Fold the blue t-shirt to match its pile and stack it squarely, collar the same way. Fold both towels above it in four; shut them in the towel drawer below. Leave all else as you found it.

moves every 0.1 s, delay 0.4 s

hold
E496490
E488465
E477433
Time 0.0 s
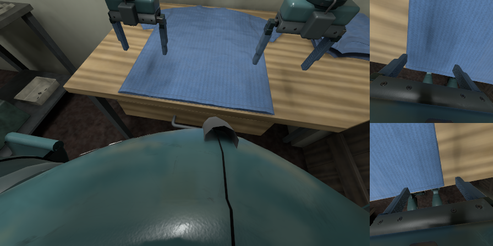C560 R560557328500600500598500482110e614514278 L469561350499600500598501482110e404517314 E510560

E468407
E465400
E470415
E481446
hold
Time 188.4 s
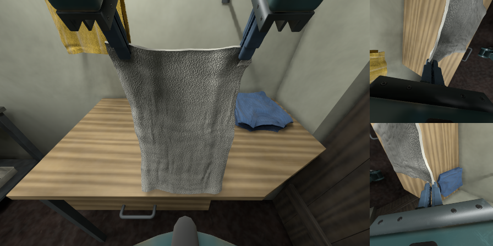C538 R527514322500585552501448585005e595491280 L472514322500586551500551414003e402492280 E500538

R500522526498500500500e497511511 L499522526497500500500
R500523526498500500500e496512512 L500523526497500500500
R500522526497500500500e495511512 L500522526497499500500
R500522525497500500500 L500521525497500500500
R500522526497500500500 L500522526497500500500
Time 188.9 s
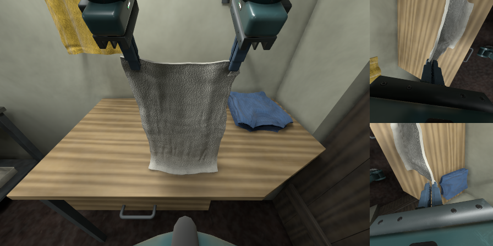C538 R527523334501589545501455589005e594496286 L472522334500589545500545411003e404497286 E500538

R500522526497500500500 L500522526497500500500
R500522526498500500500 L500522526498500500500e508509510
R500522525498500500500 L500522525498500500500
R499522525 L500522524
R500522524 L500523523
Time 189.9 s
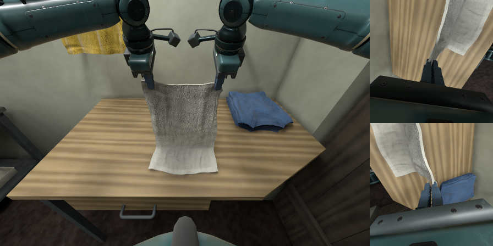C538 R527547361501593537501463593004e586509298 L472546361500593537500537407003e412509298 E500538

R500522523 L500522523e513510508
R500522523500500501500 L500522523
R500520522 L500520521
R500513514 L499513513
L500505505
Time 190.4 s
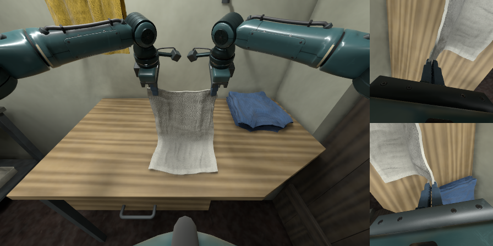C538 R527559373501593537501463593004e581516303 L472558373500593537500537407003e417516303 E500538

hold
hold
hold
hold
L499499500
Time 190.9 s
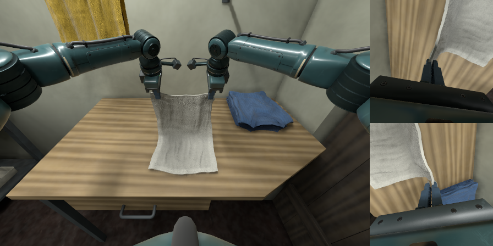C538 R527567382500593537501463593004e577521306 L472565382500593537500537407003e421520306 E500538

hold
hold
hold
hold
hold
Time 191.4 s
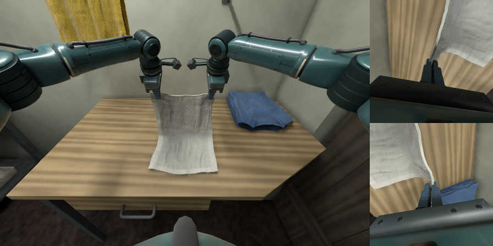C538 R527567382500593537501463593004e577521306 L472565382500593537500537407003e421520306 E500538

hold
hold
hold
hold
hold
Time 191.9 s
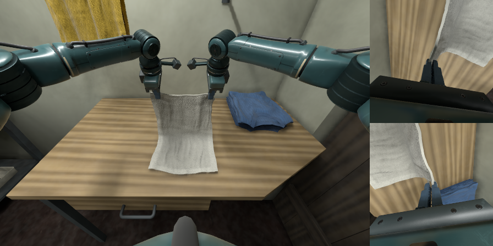C538 R527567382500593537501463593004e577521306 L472565382500593537500537407003e421520306 E500538

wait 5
R499510496504499500500 L497509495503500500500
R498519490508499500500 L494519489507501500500
R499523483509499500500 L495523483508501500500
R500520480507500500500e520502493 L498520480507500500500
R501520479506500500500 L500519478507500500500
R500519479506500500500 L500520479507500500500
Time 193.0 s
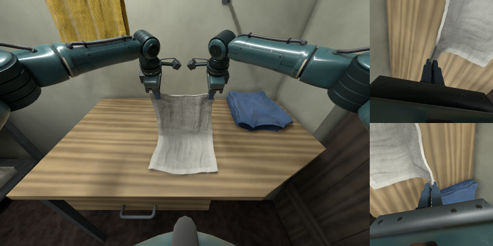C538 R527568381500592539500461592004e578522306 L472566381499592539500539408003e420520306 E500538

R500520478506500500500 L499520479506500500500e486503494
R501520478506500500500 L500519479506500500500e489503495
R501520479506500500500 L500519479506500500500e491504496
R501521480505500500500 L500521480505500500500
R500521481505500500500 L499520481505500500500
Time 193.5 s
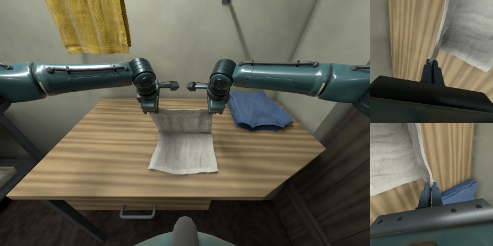C538 R526579371500586551500449586004e588524303 L470578371500586551499551414003e408524302 E500538

R500521481505500500500 L499520481506500500500
R500520481505500500500 L500520481506500500500
R501520481505500500500 L500521481505500500500
R501521481505500500500 L500521481505500500500
R500521481505500500500 L500520481506500500500
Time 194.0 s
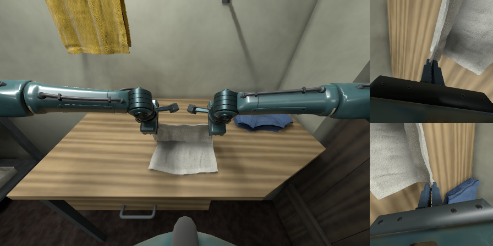C538 R526590360500580560500440580004e594529301 L470589360500580559500559420003e403527300 E500538

R500521481505500500500e500514501 L500520481505499500500
R500520480505500500500e497513502 L500521482504499500500
R500520480504500500500 L500521483504500500500
R500521480504500500500 L500520483504500500500
R501521480504500500500 L500520482504500500500
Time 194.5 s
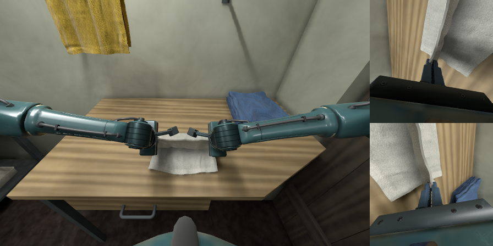C538 R526601350500574567500433574004e596536301 L470599350501574567500567426003e401534299 E500538

R501519482503500500500 L500519483504500500500e506516502
R500512489502500500500 L500512490
R500505496 L500505497
R500501499
hold
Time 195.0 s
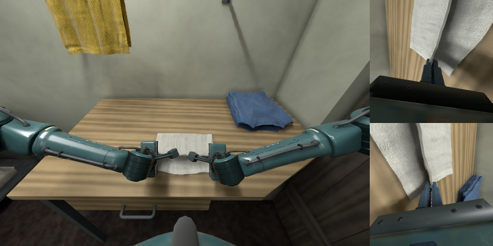C538 R526612340500568573500427568004e595544301 L470610341500569572500572431003e401543300 E500538

hold
R501502498 L499502498501500501500
R501504494500501500500 L499504495
R501506492 L499506494
R501506492 L498507494
R502506493 L498507494501500500500
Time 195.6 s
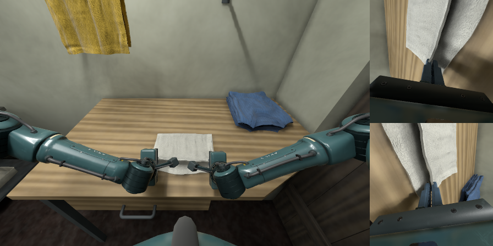C538 R526615337500567574500426567004e594547301 L470614338500568574500574432003e402545301 E500538

R502505494500500500505 L499505495501500500510
R502503497499501500500 L499502498500500501506
R501500500498500500508 L500499501499500500508
R500497502498500500500 L500497503498500500500
R499496503499500500508 L500497503498500500508
